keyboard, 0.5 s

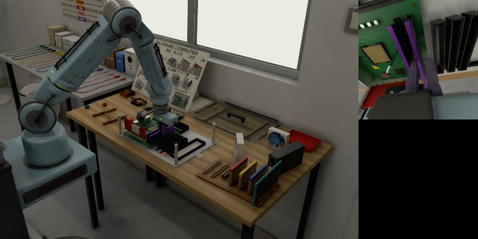R -70 689 1225, 1 100 0, 72 -1 -69, 12. Base. Camera 742, 0 46 89, 100 0 0

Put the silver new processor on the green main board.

> r51 w20 q3
